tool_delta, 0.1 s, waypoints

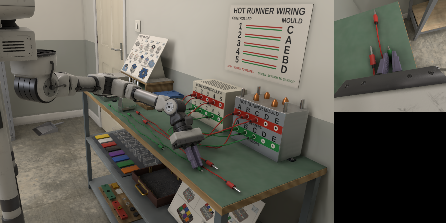R 117 489 884, 36 71 -60, -87 1 -50, 10. Base. Camera 505, 1 32 95, 100 -3 0

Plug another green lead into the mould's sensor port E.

R555498484499500501490 B500500500
